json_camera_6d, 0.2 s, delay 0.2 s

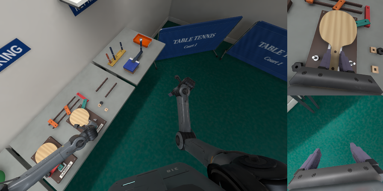R 269 -32 838, -13 23 97, 81 -53 23, 94. L -445 237 780, -54 -2 84, 51 -80 31, 29. Base. Camera 864, 0 -36 -93
{"right": {"position": [0.269, -0.032, 0.838], "rotation": [-0.568, -0.815, 0.116, 0.813, -0.533, 0.233], "gripper": 0.094}, "left": {"position": [-0.445, 0.237, 0.780], "rotation": [-0.666, -0.603, -0.440, 0.514, -0.798, 0.314], "gripper": 0.029}, "base": [0.000, 0.000, 0.000]}

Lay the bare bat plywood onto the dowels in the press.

{"right": {"position": [0.268, -0.033, 0.838], "rotation": [-0.568, -0.815, 0.115, 0.813, -0.533, 0.233], "gripper": 0.094}, "left": {"position": [-0.444, 0.239, 0.785], "rotation": [-0.663, -0.601, -0.446, 0.513, -0.799, 0.313], "gripper": 0.000}, "base": [0.000, 0.000, 0.000]}
